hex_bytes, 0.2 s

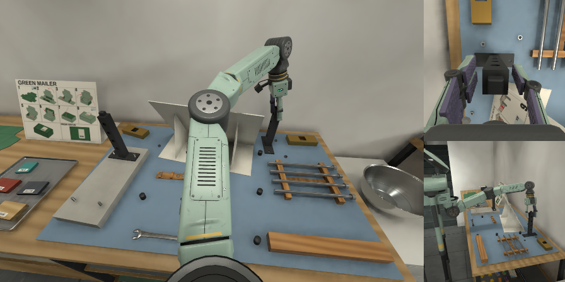R 279 358 595, 25 97 -3, -8 -1 -100, 53. Base. Camera 557, 0 66 75, 100 0 0

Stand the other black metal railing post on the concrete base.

800800800800800800DC5800800800
